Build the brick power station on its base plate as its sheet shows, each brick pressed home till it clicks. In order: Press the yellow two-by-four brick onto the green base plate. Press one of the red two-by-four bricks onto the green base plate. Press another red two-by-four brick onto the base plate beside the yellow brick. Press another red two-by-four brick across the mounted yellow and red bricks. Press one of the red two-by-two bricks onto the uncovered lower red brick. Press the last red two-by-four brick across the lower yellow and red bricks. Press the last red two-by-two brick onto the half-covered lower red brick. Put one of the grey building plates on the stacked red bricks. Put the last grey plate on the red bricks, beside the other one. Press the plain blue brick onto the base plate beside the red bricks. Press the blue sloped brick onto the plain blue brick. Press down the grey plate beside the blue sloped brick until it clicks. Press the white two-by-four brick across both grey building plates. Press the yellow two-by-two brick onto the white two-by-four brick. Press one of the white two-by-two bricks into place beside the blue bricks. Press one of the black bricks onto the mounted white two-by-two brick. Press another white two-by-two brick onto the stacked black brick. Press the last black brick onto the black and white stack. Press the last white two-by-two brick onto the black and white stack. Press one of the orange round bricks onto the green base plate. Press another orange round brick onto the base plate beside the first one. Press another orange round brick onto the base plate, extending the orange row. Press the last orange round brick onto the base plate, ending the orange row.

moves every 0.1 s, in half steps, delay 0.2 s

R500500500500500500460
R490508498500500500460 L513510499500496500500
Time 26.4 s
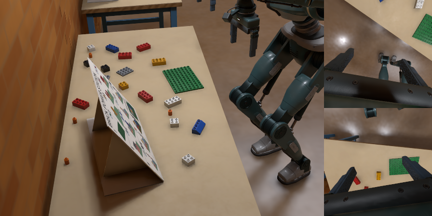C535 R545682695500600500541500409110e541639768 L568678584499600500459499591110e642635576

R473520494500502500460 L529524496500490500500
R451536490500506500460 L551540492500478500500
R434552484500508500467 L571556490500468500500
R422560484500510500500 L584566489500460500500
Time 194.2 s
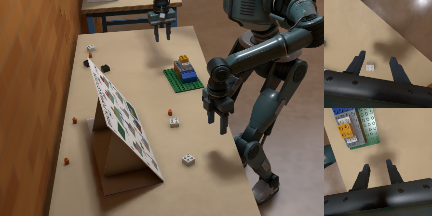C535 R494710674500600500404500472040e488647748 L538718521500600501550500413059e607643539

R420490561 L425542466498486502500
R432490551 L444542474500490502500
R447492540 L468542485500494502500
R461494529 L485538493498496502500
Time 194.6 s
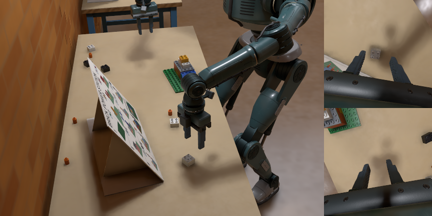C535 R476707688501600500404501472040e496650760 L520726513501600500560500420059e584653546

R481496514 L497522495
hold
hold
hold
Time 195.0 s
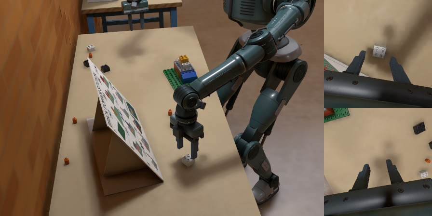C535 R468706694501600500404501472040e498651762 L515733511500600500563500422059e576660551

L504518501500498500492
L508536502
L506544501
L502536500
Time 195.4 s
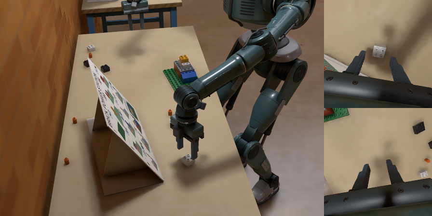C535 R468706694500600500404500472040e498651762 L515734511500600500563500422059e576661551

L500520502
hold
hold
L500500498500500500472
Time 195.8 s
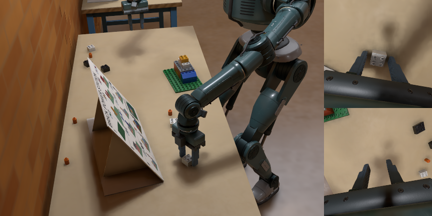C535 R468706694500600500404500472040e498651762 L516742512500600500564500423051e575665552

hold
hold
hold
hold
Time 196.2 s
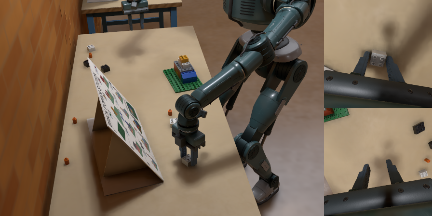C535 R468706694500600500404500472040e498651762 L517742512500600500564500423041e575665552

hold
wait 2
L500478500
L500456500
L501446506500504500500
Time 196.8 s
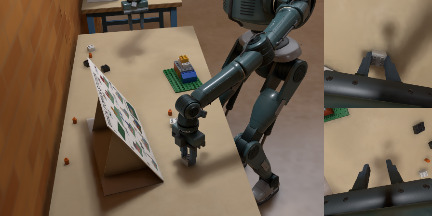C535 R468706694500600500404500472040e498651762 L516742512500600500563500423031e575665552

L502450519502510500500
L505458544502520500500
L510468569500530498500
L514478591500538498500
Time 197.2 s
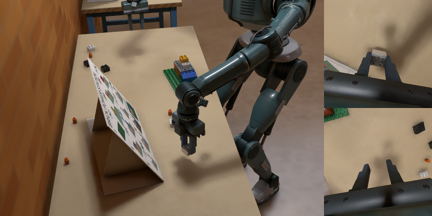C535 R468706694500600500404500472040e498651762 L517732513500600500561500421031e580657548

L514486601502542500500e531462486
L515490605502546500500
L517492608502548498500
L515494605502550498500
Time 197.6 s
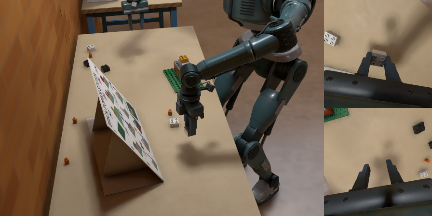C535 R468706694500600500404500472040e498651762 L520727534500600500534500406031e589648544

L515496605502554500500
L515496605502554500500
L513494603500552500500
L513494603500554500500
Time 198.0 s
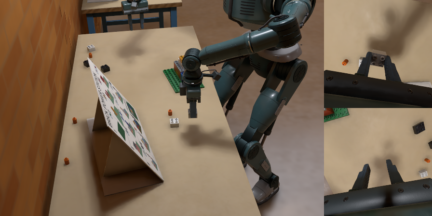C535 R468706694500600500404500472040e498650762 L523725557500600500495500400031e591644543

L515494603502554500500
L515494603502554500500e468488518
L515496603502552498500e458486524
L515496605500552498500
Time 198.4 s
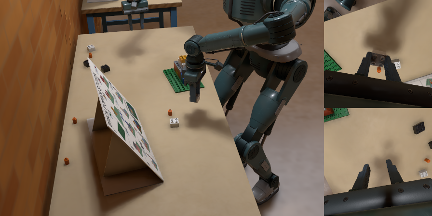C535 R468706694500600500404500472040e498650762 L526724577500600500461500408031e587642545

L513494605500552500500
L515496603502550500500
L515498603502546500500
L514502599502542500500
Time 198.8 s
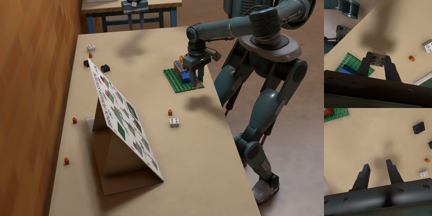C535 R468706694500600500404500472040e498651762 L529723602500600500425500434031e577640551

L513506595502540500500
L512516578502532500500
L509526557500524500500
L504542531500516500500
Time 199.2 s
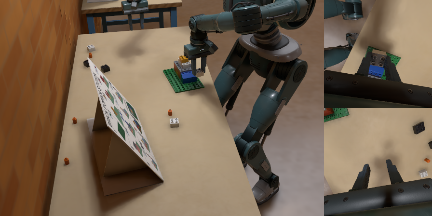C535 R468706694500600500404500472040e498651762 L532724623500600500408500461031e566641561

L502554511500510500500
L500552500e490526508
L500540500e493516507
L500522500
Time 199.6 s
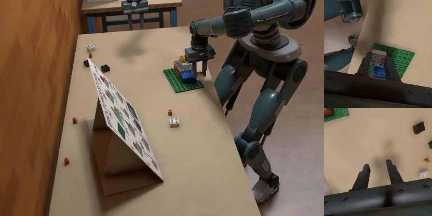C535 R468706694500600500404500472040e498651762 L533734629500600500404500471031e559647567

hold
L500500500
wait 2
L500502498
L503506496
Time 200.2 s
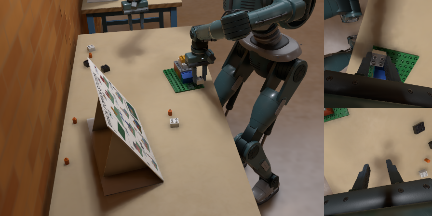C535 R468706694500600500404500472040e498650762 L533738629500600500404500471031e558649568

L503508496502500500500
L500508498
L500508500
L500510500
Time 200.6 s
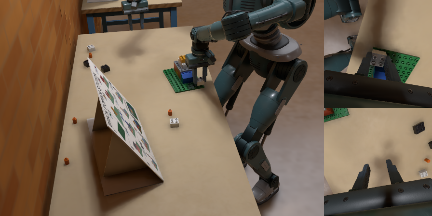C535 R468706694500600500404500472040e498650762 L533739628500600501404500471031e559650567

L500516500
L500520500
L500520500
R498502500
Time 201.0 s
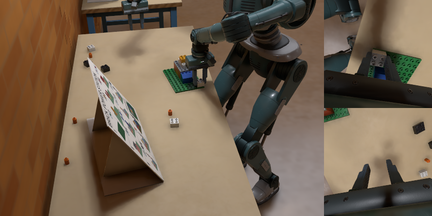C535 R468706694500600500404500472040e498650762 L533741628500600501404500471031e558651567

L500508500
L500502500
L500500500
hold
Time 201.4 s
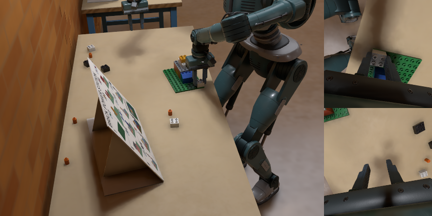C535 R468706694500600500404500472040e498650762 L533741628500600500404500471031e558651568

hold
hold
L500500500500500500510
L500500500500500500509
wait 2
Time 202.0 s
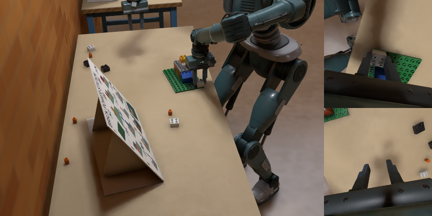C535 R468706694500600500404500472040e498650762 L533741628500600500404500471033e558651568

R496502499500502500511 L500496500
R480508498497508504500 L500478500
R458514495495516505500 L500456500
R435522491490530508500 L500444498
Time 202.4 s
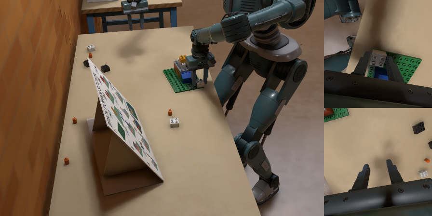C535 R467706694500600500404500472045e498650762 L533741628500600500404500471040e558651568

R415528487488540510500 L502442492
R409530485485546511500 L509448477
R411530486483546511500e483496476 L519458457
R413528486481548510500 L532464433
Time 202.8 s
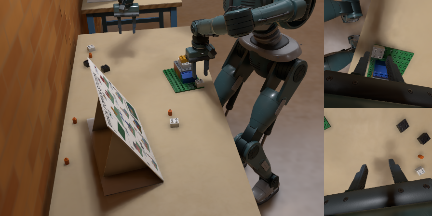C535 R454710692495600495400494493051e495651759 L534730628499600500404499471040e561644565

R413526486480548510500 L540468414
R415528487478548508500 L544474407
R415528487478548508500 L544478405e601480445
R413534488476548505500e479512463 L545480403
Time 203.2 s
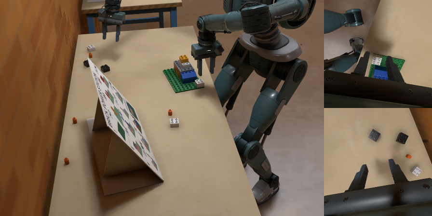C535 R435717689484598485405489529051e491651754 L540721614499600501404499471040e574638554

R415538488476544505500e478512461 L543482403
R425540489479538504500 L543482403
R441544490481530502500 L545482403498500498500
R464540495487520503500 L547482403
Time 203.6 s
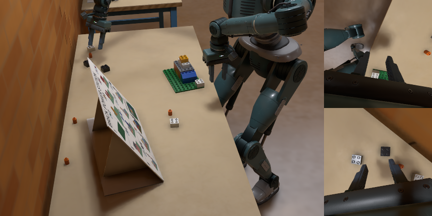C535 R416724687474594477421494561051e486653746 L550717594499600501404499471040e598635543

R484534499493512503500 L545482401
R494520499496506501500 L545482401
L545480403
L543480403
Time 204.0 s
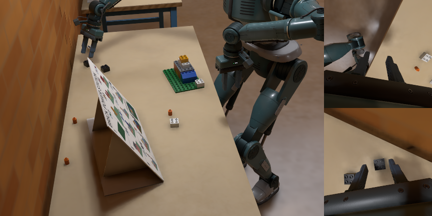C535 R408733686469591472432499574051e484658740 L560713573500600501404500472040e624638539

L542482405e566516516
L539484410
L534486423
L527488440
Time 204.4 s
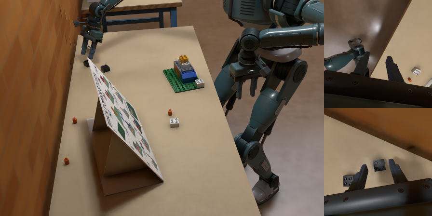C535 R407734685469591472433500574051e484658740 L569709552499600501404500472040e643643541

L519492459
L509494477
L502498492498498500500
hold
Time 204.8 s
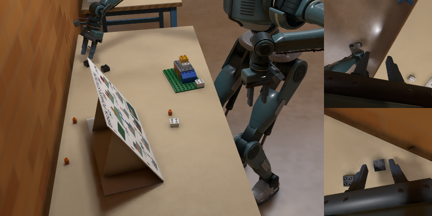C535 R408734685469591472433500574051e484658740 L575706539500600501404500472040e650647543

hold
R498518500500504500500
R498538500500506500500
R498544498500504500500 L500500500
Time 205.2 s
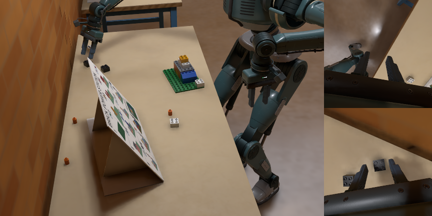C535 R408734685469591472433500574051e484658740 L576706538500600501404500471040e650647543

R498536500
R500520500
hold
hold
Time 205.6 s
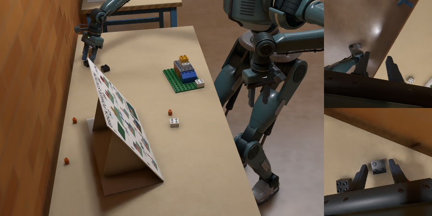C535 R407741685468591473435500576051e483662737 L576706538500600500404500471040e650647543

R500498500500500500472
hold
hold
hold
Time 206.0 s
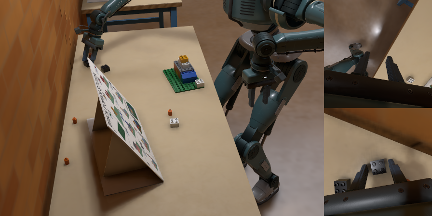C535 R407743685468591473435500576049e483662737 L576706538500600500404500471040e650647543

hold
hold
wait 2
R500478500
R500454500
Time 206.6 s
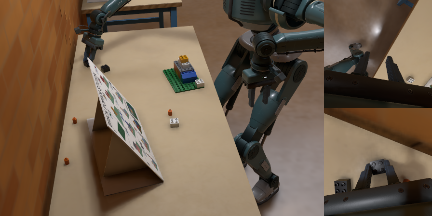C535 R407742685468591473435500576031e483662737 L576706538500600500404500471040e650647543

R509446498500498500500
R522450490502494498500
R548460477502488498500
R574470466502484498500e514474533
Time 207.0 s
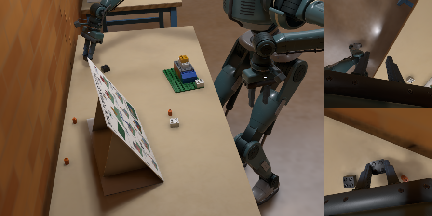C535 R408735685468591472435500576031e484659740 L576706538500600500404500471040e650647543

R594480460503480496500
R603488456503476496500
R605494454503474496500
R606496452503474496500
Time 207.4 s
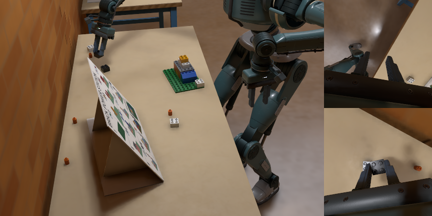C535 R425727677473592471425499566031e487654746 L576706538500600501404500471040e650647543

R606496452503472496500
R607496455503470496500
R605496454502470498500e499496496
R605496454500470498500e494494489
